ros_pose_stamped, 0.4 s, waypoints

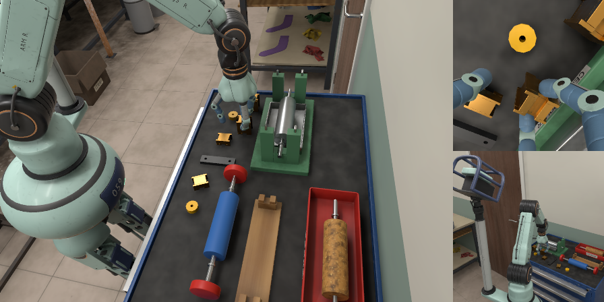R 473 105 1001, 0 0 -100, 99 -16 0, 47, tips 0 -50 147, 20 10 148, -20 10 148. Base. Camera 542 -523 1572, -13 67 -74, 99 6 -12
pose: {position: {x: 0.4731, y: 0.1052, z: 1.0015}, orientation: {x: -0.761, y: -0.649, z: -0.001, w: 0.002}}
gripper: {position: 0.0470}
thumb: {thumb_x: 0.0000, thumb_y: -0.0500, thumb_z: 0.1467}
index: {index_x: 0.0199, index_y: 0.0096, index_z: 0.1478}
middle: {middle_x: -0.0201, middle_y: 0.0099, middle_z: 0.1478}
base: {forward: 0.0000, left: 0.0000, turn_left: 0.000}

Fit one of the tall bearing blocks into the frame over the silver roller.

pose: {position: {x: 0.4731, y: 0.1054, z: 1.0064}, orientation: {x: -0.761, y: -0.649, z: -0.001, w: 0.002}}
gripper: {position: 0.0308}
thumb: {thumb_x: 0.0000, thumb_y: -0.0501, thumb_z: 0.1467}
index: {index_x: -0.0018, index_y: 0.0065, index_z: 0.1387}
middle: {middle_x: 0.0020, middle_y: 0.0062, middle_z: 0.1388}
base: {forward: -0.0001, left: -0.0001, turn_left: 0.000}
